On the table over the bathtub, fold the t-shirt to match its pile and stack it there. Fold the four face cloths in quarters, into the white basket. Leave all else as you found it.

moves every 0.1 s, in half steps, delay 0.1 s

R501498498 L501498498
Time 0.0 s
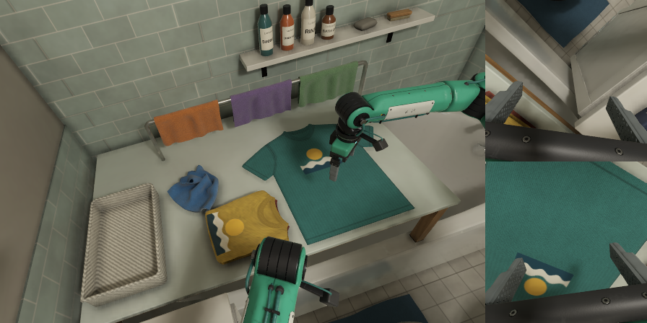C548 R557674390501600499440500420110e649629406 L503671295499600501440500420110e481628205

B502501496
B506502487
B512505474
B518507461
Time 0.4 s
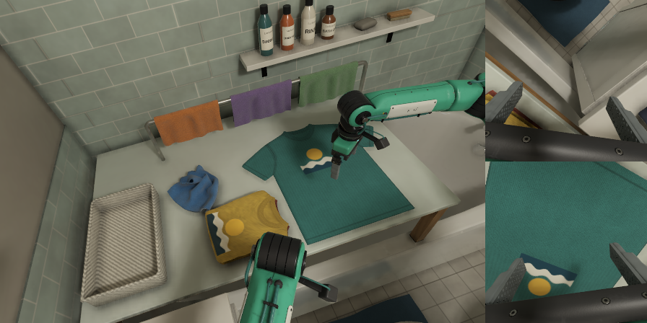C548 R560674393501600499437500423110e652629406 L503671301499600501437500423110e477628212

B523509449
B527510440
B531511432
B533512428
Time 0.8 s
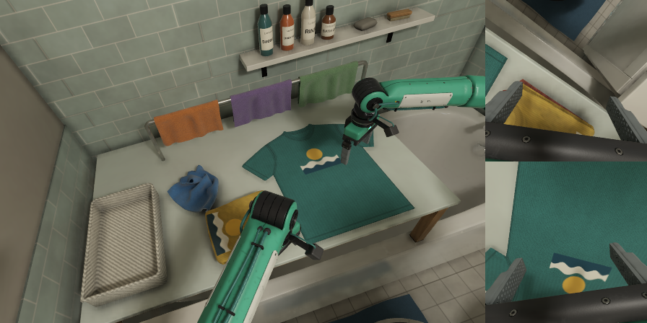C548 R575674408501600499424500435110e668629404 L503671327500600501424500435110e462628244

B535512425
B534512425
B533512427
B531511433
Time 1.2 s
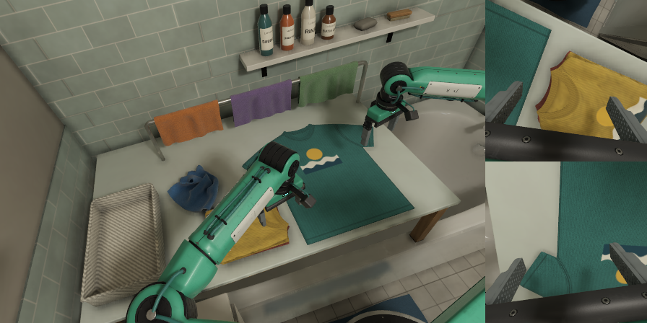C548 R598674422500600499411500453110e688629398 L509671360500600500411500453110e451628287

B528510440
B523509449
B518507460
B512505472
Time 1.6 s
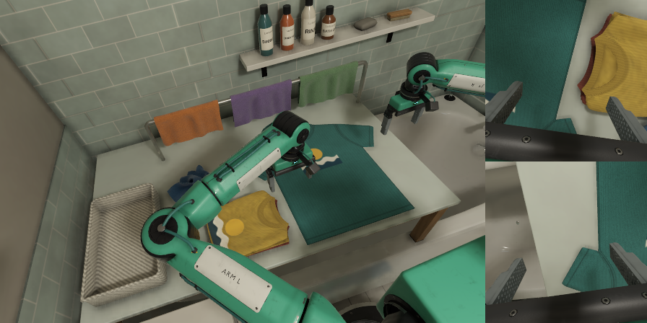C548 R617674429500600499405500469110e701629391 L519671382500600501405500469110e449627319

B506502486
hold
hold
hold
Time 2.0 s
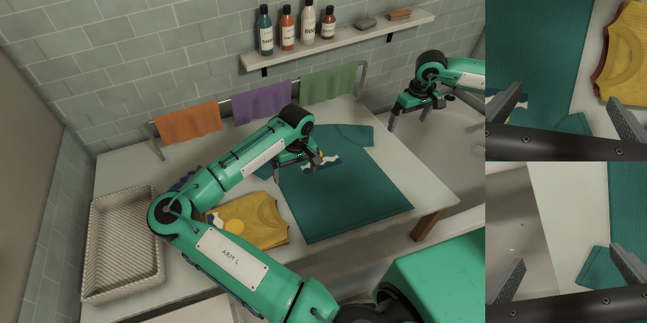C548 R619674429500600499404500470110e703629389 L520671384500600501404500470110e450627324

hold
hold
R501496498 L501496498
R501488498e497492503 L500488496e500492500
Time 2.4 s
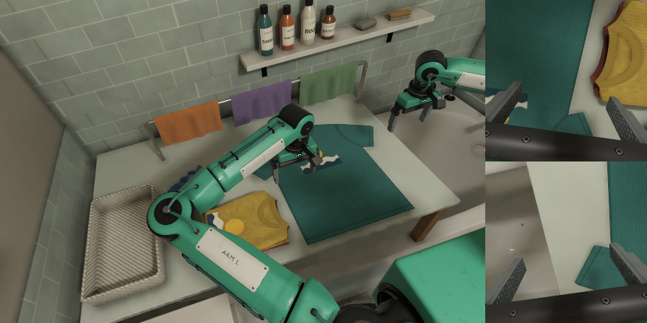C548 R619674429500600499405500470110e702629389 L520671384500600501404500470110e450627324

R499478497e497480503 L499478497e501482503
R499468497e497470503 L499470497e501472503
R500462496e497464503 L501464498e503466503
R501454498e497458501 L501454498e501458503
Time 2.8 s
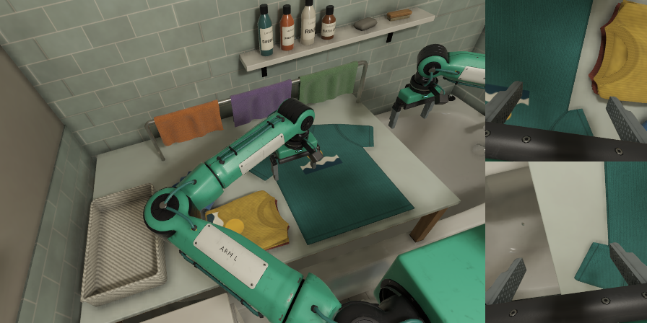C548 R619666429500600499405500470110e702623389 L520664384500600501405500470110e450621324

R501446498e495454502 L501446498e503452503
R499444497e495454502 L499444497e501454503
R499448497e495456502 L499450497e501456503
R499454497e497458503 L501454498e501458503
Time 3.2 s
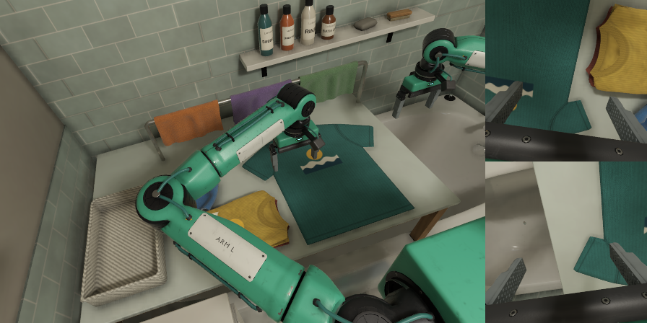C548 R619656429500600499405500470110e702613389 L520653384500600501405500470110e450611324

R501454498e497456503 L501454498e501456503
R501454498e497456503 L501452498e501456503
R499452497e497456503 L499454497e501456503
R499454497e497456503 L500454496e501456503
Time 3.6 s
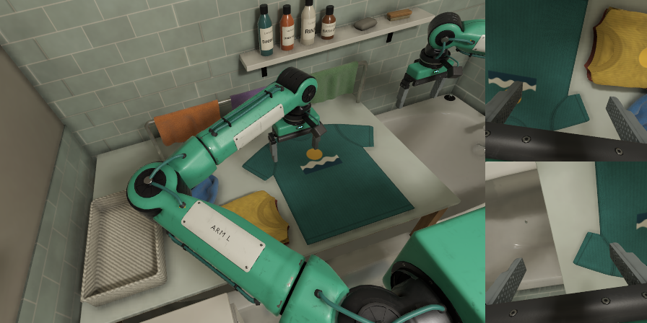C548 R619647429500600499404500470110e702603389 L520643384500600501405500470110e450601324

R499454497e497456503 L500454496e501456503
R501454498e497456503 L501454498e501456503
R501450498e497454503 L501452498e503456503
R501450498e497454503 L501452498e501456503
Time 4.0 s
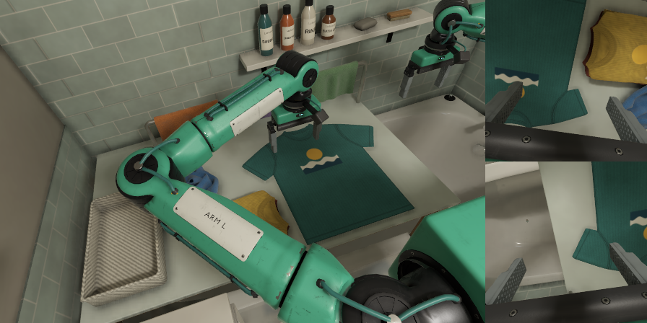C548 R619635430500600499405500470110e702593389 L520632384500600501405500470110e450591324

R500454496e497456503 L499454497e501458503
R500454496e497456503 L499454497e501456503
R499452497e495456502 L499452497e501456503
R499456497e495458502 L501456498e501460503
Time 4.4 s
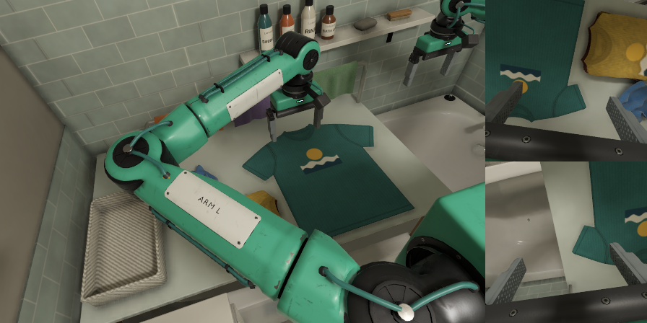C548 R619625429500600499405500470110e702583389 L520622384500600501405500470110e450581324

R499460497e497464503 L501460498e501464503
R501456498e497462503 L499458497e501460503
R501454498e497456503 L500454496e501456503
R499456497e497456503 L500456496e501458503
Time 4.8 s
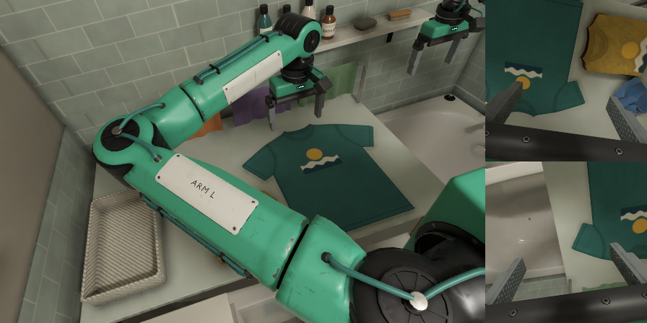C548 R619617430500600499405500470110e702574389 L520614384500600501405500470110e450572324

R500462496e497460503 L501464498e501462503
R499472497e497468503 L501472498e501470503
R501484498e497482503 L499482497e503482503
R501492498 L499492497
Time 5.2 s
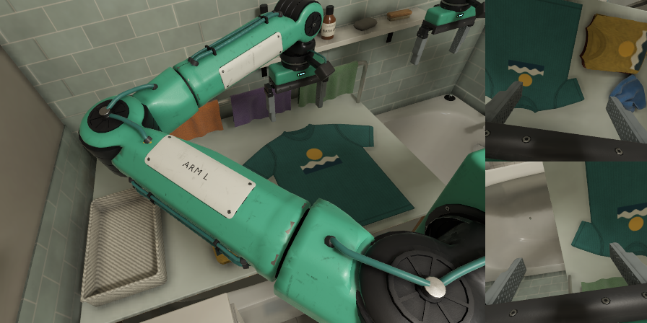C548 R619612429500600499405500470110e702567389 L520609384500600501404500470110e450565324

hold
hold
hold
R485508504505500503500 L494510513505500503500
R468520512514500504500 L489524533514500504500
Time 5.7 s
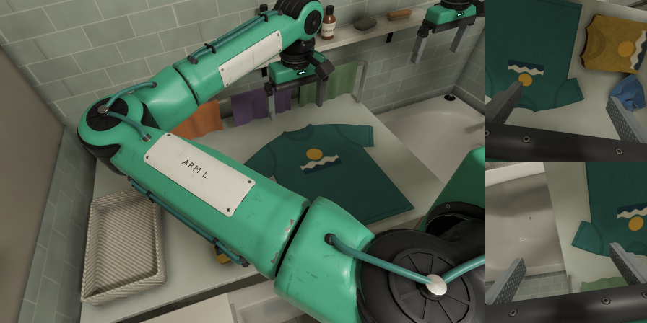C548 R617613430499600502404500470110e702567390 L519610386498600504405500470110e450565324

R451532520522500506500 L484538550519500507500
R442538526525500507500 L478546562525500507500
R437542528526500510500 L476548566527500508500
R437544526528500511500 L476548566527500508500e505522509
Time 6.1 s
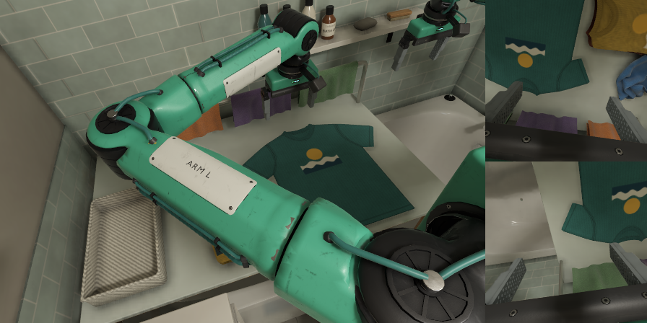C548 R606621436495598518404500470110e696571393 L515619399494598519405500470110e450570325

R437542526529500509500 L478548567527500508500e505520509
R437542526529500509500 L480548568529500509500
R437542526527500508500 L481548566529500509500
R442540526526498510500 L480548563527500508500
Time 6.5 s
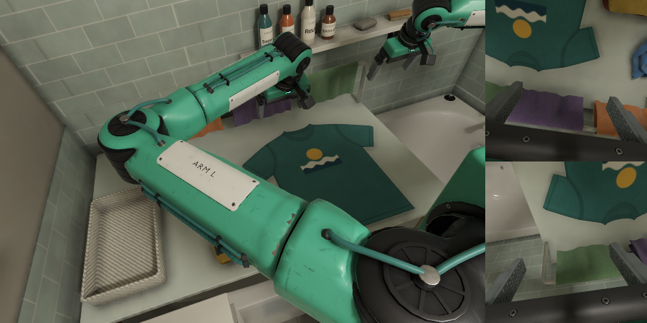C548 R592631442489592537404500471110e689576397 L511630414488592538405500470110e451576327

R453530520521498507500 L483536552521500507500
R467520514515500505500 L489524534515500505500
R484508506 L496510514
R498502499504500502500 L499500502
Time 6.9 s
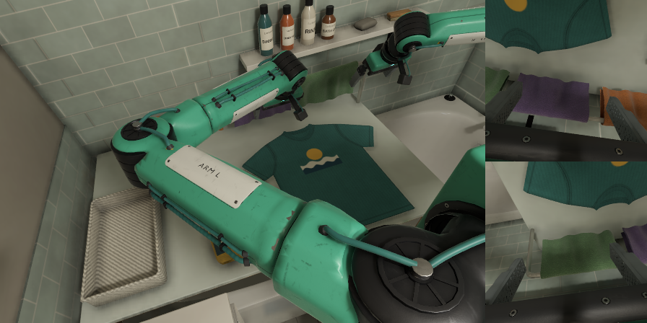C548 R584636446485587547405500470110e683579399 L508636422485587547405500470110e452580328

L501496498
hold
hold
hold
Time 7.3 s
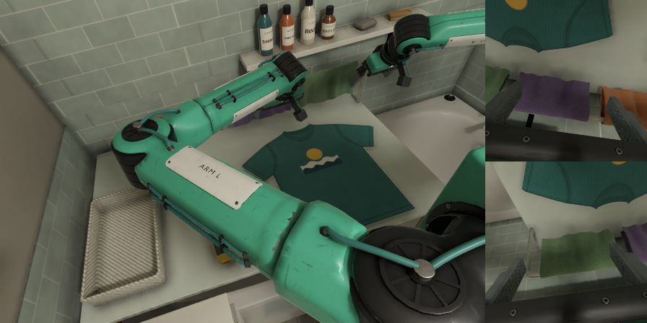C548 R585636446485586548405500470110e684580398 L508636422485587548405500470110e452580328

R501496498
R502494496 L502496496
hold
hold
